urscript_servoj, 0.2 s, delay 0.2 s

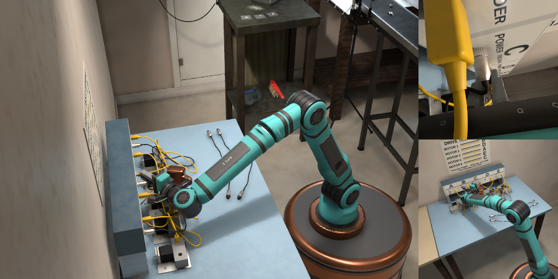R joints -16 22 91 -96 78 -156, 931 19 150, 49 -87 1, -1 1 100, 12. Base. Camera 1072 1379 1283, -23 -77 -59, -95 31 -4
servoj([-0.2730, 0.3852, 1.5877, -1.6800, 1.3568, -2.7214])
rq_move(228)
set_base([0.000, 0.000, 0.0000])

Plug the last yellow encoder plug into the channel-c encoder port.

servoj([-0.2645, 0.4127, 1.5485, -1.6807, 1.3520, -2.7282])
rq_move(255)
set_base([0.000, 0.000, -0.0001])
